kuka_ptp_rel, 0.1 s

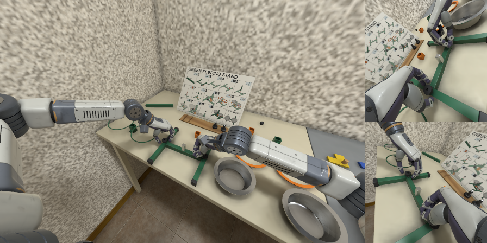R joints 69 31 -78 113 55 -60 60, 485 45 888, -16 30 -94, 87 49 1, 0, tips 16 41 124, 24 50 125, 6 47 122, -10 41 61, -21 40 55. L joints 107 60 -119 108 100 -38 -10, 532 214 891, -1 1 -100, -62 79 1, 37, tips 14 -21 124, 24 -73 126, 6 -73 125, -10 -40 66, -21 -39 59. Torso joints 631. Base. Head 14 39. Camera 132 21 1354, 76 19 -62, 24 -97 0

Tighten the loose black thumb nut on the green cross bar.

L: PTP_REL {A1 -0.74, A2 0.27, A3 1.18, A4 2.27, A5 -9.36, A6 -2.13, A7 13.82}
L: GRIP(37.8)
